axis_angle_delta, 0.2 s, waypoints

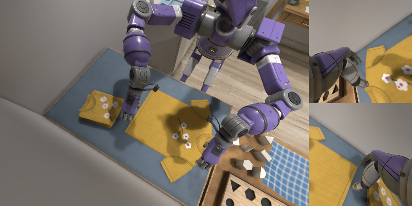R 677 -205 109, -1 0 -100, 100 0 -1, 64, tips 15 7 125, 21 87 125, 4 86 125, -12 88 122. L 688 174 107, 0 0 -100, -100 0 0, 65, tips 15 -7 125, 21 -87 126, 4 -87 125, -12 -87 122. Base. Camera 844 -18 785, -37 -17 -92, -49 87 3

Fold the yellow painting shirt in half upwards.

right position: 1.4 0.6 -3.5; rotation: -0.06 -0.99 0.13 0.4; gripper: 6.4; thumb: 0.0 0.0 0.0; index: 0.0 0.0 0.0; middle: 0.0 -0.1 0.0; ring: 0.0 0.0 0.0
left position: 0.6 0.4 -3.5; rotation: -0.14 -0.97 0.21 0.2; gripper: 6.5; thumb: 0.0 0.1 0.0; index: 0.0 0.0 0.0; middle: 0.0 0.1 0.0; ring: 0.0 0.0 0.0
